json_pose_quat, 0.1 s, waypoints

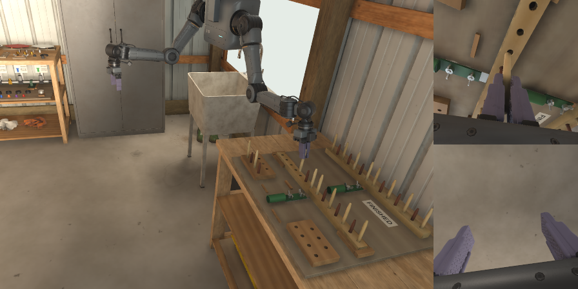R 595 -266 170, 0 0 -100, 0 100 0, 94. L 83 802 151, 2 25 -97, -100 6 -1, 11. Base. Camera 1109 1557 870, -50 -70 -50, -84 54 9
{"right": {"position": [0.595, -0.266, 0.170], "rotation": [0.000, 0.000, 1.000, 0.000], "gripper": 0.094}, "left": {"position": [0.083, 0.802, 0.151], "rotation": [0.095, -0.681, 0.721, 0.084], "gripper": 0.011}, "base": [0.000, 0.000, 0.000]}

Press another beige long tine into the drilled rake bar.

{"right": {"position": [0.595, -0.266, 0.171]}, "left": {"position": [0.078, 0.810, 0.137], "rotation": [0.094, -0.679, 0.723, 0.086], "gripper": 0.000}}
